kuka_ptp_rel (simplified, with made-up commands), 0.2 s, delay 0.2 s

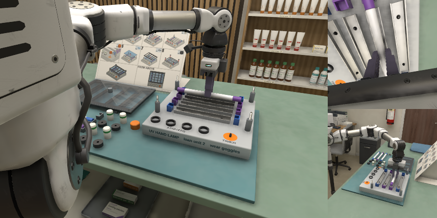R joints -33 101 93 81 78 88 43, 824 -80 93, 0 0 -100, 100 -1 0, 15. Torso joints 620. Base. Camera 145 -184 394, 82 32 -48, 36 -93 1

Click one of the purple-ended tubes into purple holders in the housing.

PTP_REL {A1 -0.56, A2 -0.78, A3 -0.36, A4 0.20, A5 -0.27, A6 -0.97, A7 -0.19}
GRIP(0.0)
